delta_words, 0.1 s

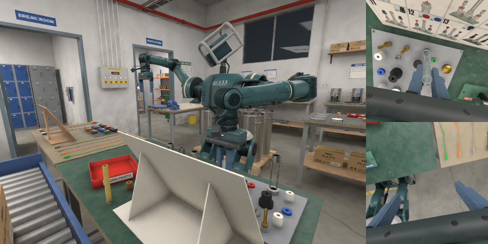R -250 32 1217, 0 100 0, -72 0 70, 110. L 124 248 503, -1 100 0, -72 -1 70, 17. Base. Camera 395, 0 20 98, 100 2 0

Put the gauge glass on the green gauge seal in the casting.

R right 0 L left 8 up 32 away 20 tipaway 0 close 7 B500500500
